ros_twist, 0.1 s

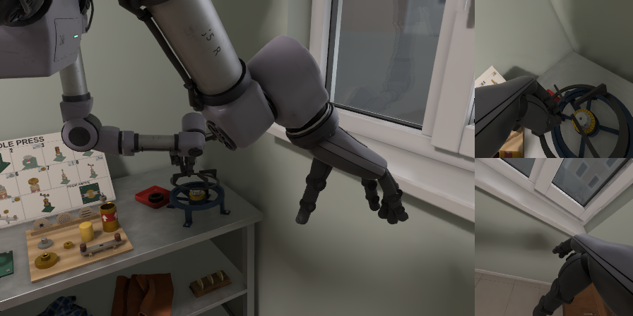R 487 -386 411, 0 0 -100, 100 0 0, 96, tips 15 -12 123, 26 105 124, 5 106 125, -16 106 122, -40 102 103. L 314 373 160, 0 0 -100, 33 -94 0, 0, tips 15 -39 124, 21 -54 126, 5 -53 125, -12 -42 56, -28 -39 51. Base. Camera 253 -793 674, 19 91 -37, 98 -21 -1

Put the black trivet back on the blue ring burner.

right_twist: {linear: {x: 0.000, y: 0.000, z: 0.000}, angular: {x: 0.00, y: 0.00, z: 0.00}}
right_gripper: {position: 0.096}
right_thumb: {thumb_x: 0.000, thumb_y: 0.000, thumb_z: 0.000}
right_index: {index_x: 0.000, index_y: 0.000, index_z: 0.000}
right_middle: {middle_x: 0.000, middle_y: 0.000, middle_z: 0.000}
right_ring: {ring_x: 0.000, ring_y: 0.000, ring_z: 0.000}
right_little: {little_x: 0.000, little_y: 0.000, little_z: 0.000}
left_twist: {linear: {x: 0.000, y: 0.000, z: 0.000}, angular: {x: 0.00, y: 0.00, z: 0.00}}
left_gripper: {position: 0.000}
left_thumb: {thumb_x: 0.000, thumb_y: 0.000, thumb_z: 0.000}
left_index: {index_x: 0.000, index_y: 0.000, index_z: 0.000}
left_middle: {middle_x: 0.000, middle_y: 0.000, middle_z: 0.000}
left_ring: {ring_x: 0.000, ring_y: 0.000, ring_z: 0.000}
left_little: {little_x: 0.000, little_y: 0.000, little_z: 0.000}
cmd_vel: {linear: {x: 0.000, y: 0.000}, angular: {z: 0.00}}
